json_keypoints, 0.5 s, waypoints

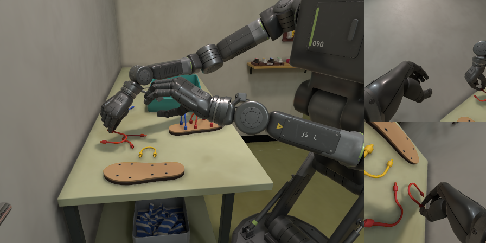R 660 -355 59, 32 -31 -90, 72 69 2, 0, tips 15 35 124, 16 55 125, 6 44 71, -10 40 62, -21 39 56. L 589 -62 243, 60 -63 -49, -37 33 -87, 27, tips 15 -25 125, 21 -68 125, 4 -68 125, -12 -68 122, -28 -71 109. Base. Camera 778 453 454, -40 -81 -42, -90 44 1
{"right": {"points": [621.6, -318.1, 166.8, 652.5, -361.9, 58.9, 666.9, -348.1, 59.3], "thumb": [15.0, 34.7, 123.7], "index": [16.2, 54.9, 125.0], "middle": [6.3, 43.6, 70.5], "ring": [-9.6, 40.1, 62.1], "little": [-20.9, 39.4, 56.0]}, "left": {"points": [516.8, 13.1, 302.2, 580.2, -54.5, 222.4, 597.9, -69.9, 263.6], "thumb": [15.0, -25.4, 124.5], "index": [20.9, -67.8, 125.2], "middle": [4.1, -67.8, 125.3], "ring": [-12.4, -68.3, 121.6], "little": [-27.6, -70.5, 109.2]}, "base": [0.0, 0.0, 0.000]}

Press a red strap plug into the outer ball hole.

{"right": {"points": [595.6, -250.9, 246.4, 609.3, -263.6, 127.4, 624.5, -250.7, 129.5], "thumb": [16.1, 47.2, 119.7], "index": [18.2, 42.9, 120.4], "middle": [6.3, 43.7, 64.7], "ring": [-9.5, 40.9, 57.4], "little": [-20.9, 40.0, 52.7]}, "left": {"points": [527.9, 1.8, 292.9, 591.4, -65.8, 213.1, 609.0, -81.2, 254.3], "thumb": [15.1, -25.4, 124.6], "index": [20.9, -68.2, 125.4], "middle": [4.1, -67.7, 125.4], "ring": [-12.5, -68.7, 121.7], "little": [-27.5, -70.8, 109.1]}}
